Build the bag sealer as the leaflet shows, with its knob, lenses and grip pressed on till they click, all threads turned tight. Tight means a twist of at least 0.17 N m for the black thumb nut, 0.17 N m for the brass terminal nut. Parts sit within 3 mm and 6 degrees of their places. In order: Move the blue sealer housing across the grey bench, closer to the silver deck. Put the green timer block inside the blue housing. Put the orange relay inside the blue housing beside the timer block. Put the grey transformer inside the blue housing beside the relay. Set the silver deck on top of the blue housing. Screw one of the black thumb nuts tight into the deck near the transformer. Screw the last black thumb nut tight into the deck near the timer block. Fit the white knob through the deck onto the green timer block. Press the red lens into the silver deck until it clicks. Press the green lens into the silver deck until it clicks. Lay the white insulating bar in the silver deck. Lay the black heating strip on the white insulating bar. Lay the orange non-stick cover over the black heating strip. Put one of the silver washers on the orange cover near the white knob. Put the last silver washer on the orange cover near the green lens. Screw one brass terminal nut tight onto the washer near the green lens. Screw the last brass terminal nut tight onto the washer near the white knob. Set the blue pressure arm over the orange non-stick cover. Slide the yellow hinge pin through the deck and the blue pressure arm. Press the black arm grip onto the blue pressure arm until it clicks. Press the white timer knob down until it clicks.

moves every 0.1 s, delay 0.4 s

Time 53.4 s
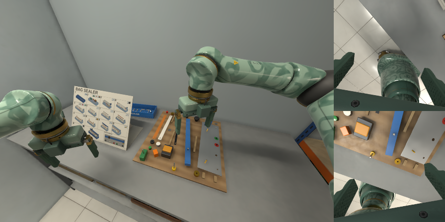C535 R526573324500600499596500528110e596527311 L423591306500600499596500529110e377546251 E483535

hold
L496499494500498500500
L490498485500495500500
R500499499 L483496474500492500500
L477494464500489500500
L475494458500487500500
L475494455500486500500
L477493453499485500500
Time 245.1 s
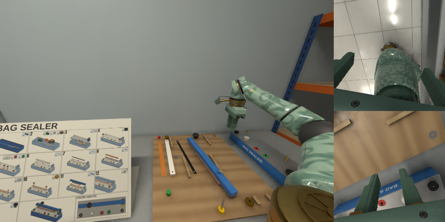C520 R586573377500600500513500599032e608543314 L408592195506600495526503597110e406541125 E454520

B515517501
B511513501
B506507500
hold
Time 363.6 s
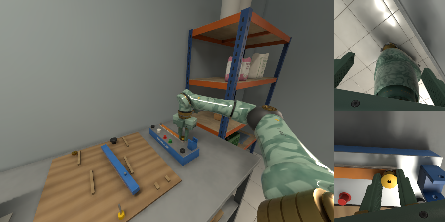C520 R524588377500600500569500428024e582538335 L408592195506600495526504596110e406540125 E454520

R500499500500556500500
R500499500499556501500e501500500
R500499500500555501500
R500499500500556500500
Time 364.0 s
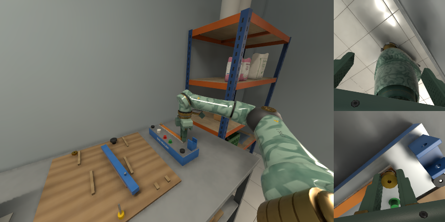C520 R524588376500600500494500400024e582540335 L408592195506600495526504596110e406540125 E454520

R500499500499556500500
R500499500499556501500
R500499500500556501500
R500499500500555500500
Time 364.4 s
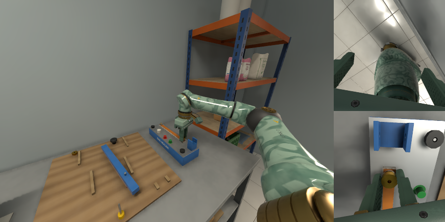C520 R524588376500600500422500437024e582540335 L408592195506600495526504596110e406540125 E454520

R500499500500555500500e500498501
R500499500500555501500
R500499500500556501500
R501499500499556501500
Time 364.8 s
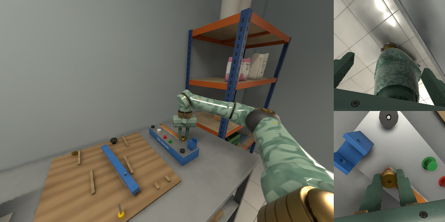C520 R524588376500600500401500517024e582541335 L408592195506600495526504596110e406540125 E454520

R501499500499556501500
R501500500500556500500
R500500499500556500500
R500500499499556500500
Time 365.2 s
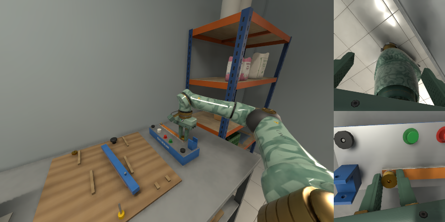C520 R524587376500600500446500584024e583541335 L408591194506600495526504596110e406540125 E454520

R500500499499543500500
R501499499500521500500
hold
hold
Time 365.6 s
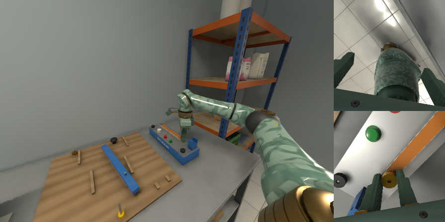C520 R524587376500600500527500596024e582543335 L408591194506600495526504596110e406540125 E454520

R500499499500500500510
R500499499500500500508
R500500500500496500500
R501500500500476500500e502496499
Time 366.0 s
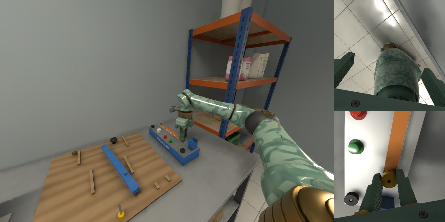C520 R524587376500600500553500585024e583543335 L408591194506600495526504596110e406540125 E454520

R501500500500456500500
R500499500500446500500
R500499499501444500500
R500499499501444500500
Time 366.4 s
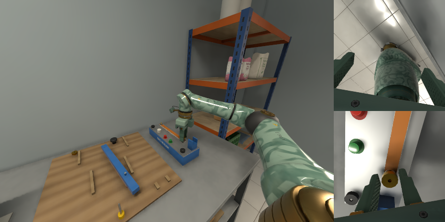C520 R524587376500600500547500588032e583542335 L408591194506600495526504596110e406540125 E454520

R501499500501444500500
R500499500501445500500
R500499500501445499500
R500499500501444499500e499494501
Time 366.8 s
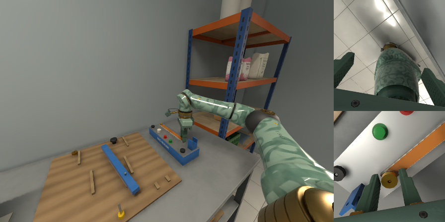C520 R524587376500600500470500595032e583542335 L408592195506600495526504596110e406540125 E454520

R501500500500444500500
R501499500500444500500
R501500499501445500500
R500499499501445500500
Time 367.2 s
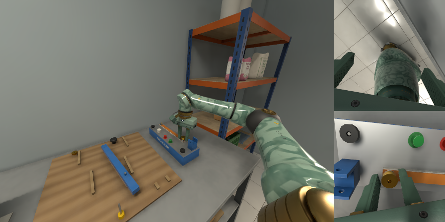C520 R524587376500600500409500542032e583540335 L408592195506600495526504596110e406540125 E454520

R500499500500444500500
R500499500500444499500
R501500500501444500500
R501499500501445500500e502496499
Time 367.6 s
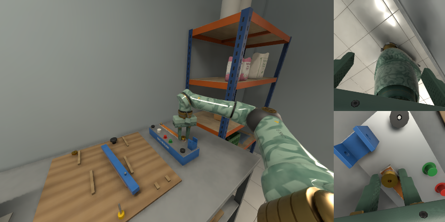C520 R524587376500600500408500461032e583540335 L408592195506600495526504596110e406540125 E454520

R500499500501445500500
R500499499500444500500
R500500499500444499500
R500500500501444499500
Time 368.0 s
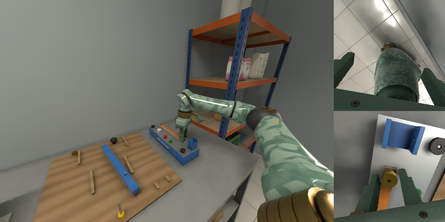C520 R525587376500600500468500405032e583539334 L408592195506600495526504596110e406540125 E454520

R501499500500448500500
R501499500500468500500
R500500500500489500500
R500500499500498500500
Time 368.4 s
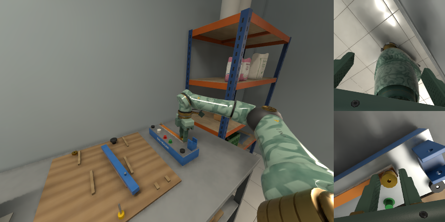C520 R524588376500600500549500413032e583538335 L408592195506600495526504596110e406540125 E454520

R500499499500500500469
hold
hold
hold
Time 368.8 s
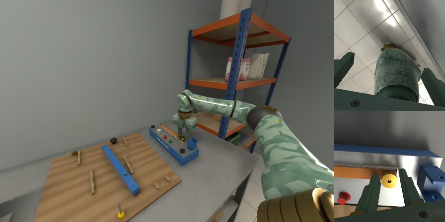C520 R524588377500600500579500438032e583538335 L408592195506600495526504596110e406540125 E454520

R501499500500504500500
R501499500500523500500
R501499500500544500500e501499500
R501499500500554501500
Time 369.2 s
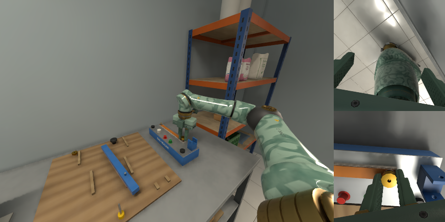C520 R524588376500600500579500438023e583538335 L408592195506600495526504596110e406540125 E454520

R500499500500556501500
R501499500500556501500
R501499500499555501500
R501500500499555500500
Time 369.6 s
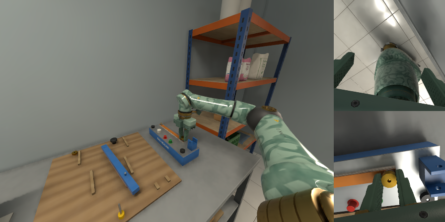C520 R524588377500600500545500411023e583539335 L408592195506600495526504596110e406540125 E454520

R501500499499556500500
R501500499500556500500e501500500
R500500499499556500500
R500500499499555501500
